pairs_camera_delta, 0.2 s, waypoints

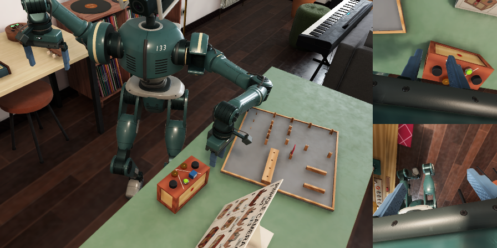R -464 -204 1076, -7 75 65, -99 -12 4, 110. L 107 123 1113, -8 75 65, -60 49 -64, 44. Base. Camera 976, 7 -75 -65

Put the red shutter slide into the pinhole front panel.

R: position x=+0 y=+0 z=+0 rotation rx=+0.0 ry=+0.0 rz=+0.0 | L: position x=+46 y=-9 z=+24 rotation rx=+0.3 ry=-1.3 rz=-1.1 grip=+6
